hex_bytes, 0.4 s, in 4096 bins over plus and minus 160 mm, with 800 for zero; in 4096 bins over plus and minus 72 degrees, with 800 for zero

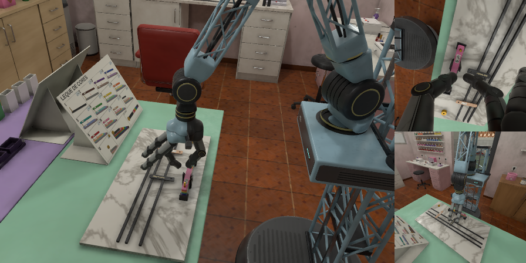R -12 664 801, -1 100 0, -100 -1 -10, 12, tips 0 -19 175, 30 125 157, 0 16 178, -30 125 157. Camera 778, 3 56 83, 100 -5 0

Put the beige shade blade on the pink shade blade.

48F84E8017FB7F94B1EA7800800800800800800800800800800800800
